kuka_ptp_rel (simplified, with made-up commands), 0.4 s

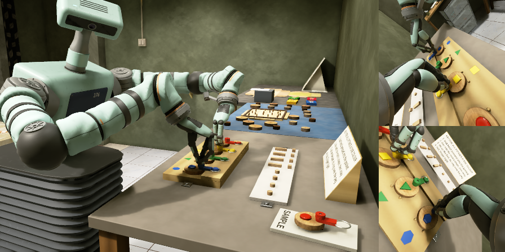R joints 82 56 -43 111 87 -102 83, 598 -123 851, 1 1 -100, 97 25 1, 0, tips 12 35 104, 19 38 104, 5 41 104. L joints 99 51 -63 85 129 -76 -11, 598 45 852, 1 -1 -100, -10 100 -1, 0, tips 11 -34 105, 19 -38 104, 5 -41 104. Torso joints 91. Base. Camera 852 -848 1118, -36 91 -23, 93 37 1

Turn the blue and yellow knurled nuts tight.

R: PTP_REL {A1 5.94, A2 -1.75, A3 -7.28, A4 0.12, A5 2.34, A6 -13.35, A7 27.20}
L: PTP_REL {A1 0.58, A2 -5.51, A3 2.27, A4 -10.68, A5 12.59, A6 -14.85, A7 -15.92}
